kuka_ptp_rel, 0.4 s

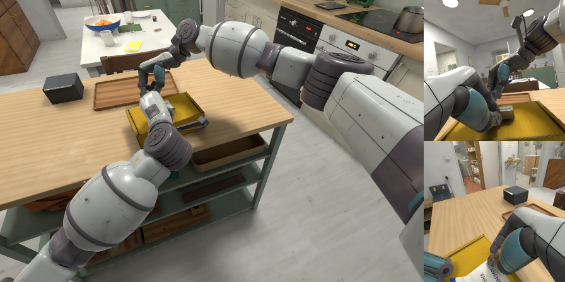R joints 105 35 -76 67 119 -63 -12, 857 -80 104, -41 40 -82, 71 70 -1, 0, tips 21 46 153, 24 70 155, 8 55 93. L joints 69 16 -59 113 -26 -80 86, 768 -107 102, 68 -25 -69, -73 -33 -60, 0, tips 22 -47 153, 25 -63 154, 9 -56 80. Torso joints 413. Base. Camera 217 -33 515, 63 -28 -72, -41 -91 0

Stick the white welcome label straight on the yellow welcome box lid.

R: PTP_REL {A1 -0.93, A2 -0.45, A3 0.10, A4 -0.21, A5 -0.46, A6 0.64, A7 -0.33}
R: GRIP(0.4)
R: SET_thumb({thumb_x 1.0, thumb_y -0.1, thumb_z 0.0})
